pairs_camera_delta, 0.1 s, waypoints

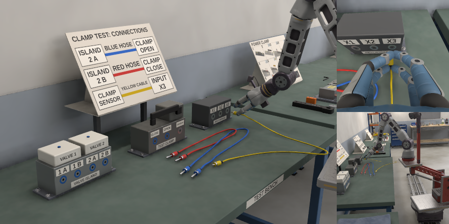R 302 -14 1853, -59 46 66, 64 -23 73, 0, tips 18 -3 146, 18 6 148, -18 3 147, -18 -15 146. Base. Camera 620, 1 -95 -31

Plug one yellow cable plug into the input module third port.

position x=-12 y=-5 z=+13 thumb thumb_x=+0 thumb_y=+35 thumb_z=-27 index index_x=+0 index_y=-50 index_z=-46 middle middle_x=+0 middle_y=-46 middle_z=-44 ring ring_x=+0 ring_y=+48 ring_z=-36 | base forward=+0 left=+0 turn_left=+0.0
